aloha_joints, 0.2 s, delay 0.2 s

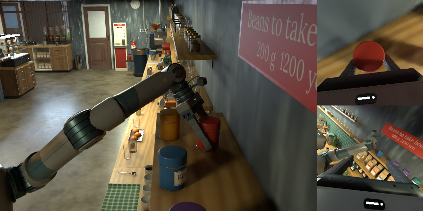R joints 103 38 -19 122 -69 72 12, 339 -74 181, 21 96 -17, 92 -14 36, 128. L joints 130 5 80 69 83 90 -56, 590 679 28, 51 22 -84, 39 -92 0, 76. Torso joints 946. Camera 1122 -72 476, -68 65 -33, 69 72 -1
[2.263, 0.095, 1.389, 1.201, 1.442, 1.566, -0.978, 0.60, 1.803, 0.658, -0.336, 2.122, -1.197, 1.254, 0.207, 1.00, 0.946]

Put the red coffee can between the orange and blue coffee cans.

[2.270, -0.054, 1.333, 1.347, 1.393, 1.592, -0.916, 0.52, 1.802, 0.660, -0.334, 2.122, -1.195, 1.254, 0.206, 1.00, 0.946]
